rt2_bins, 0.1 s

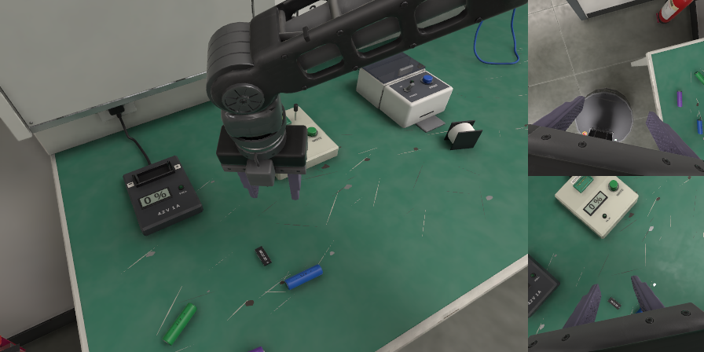R 414 -501 925, -10 -23 -97, -99 16 6, 55. L 462 -16 1067, 0 0 -100, 0 -100 0, 110. Camera 414 -143 1364, 3 -66 -75, -100 1 -5

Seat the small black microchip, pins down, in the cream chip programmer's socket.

0 131 135 122 126 127 113 127 128 128 128 128 128 128 0
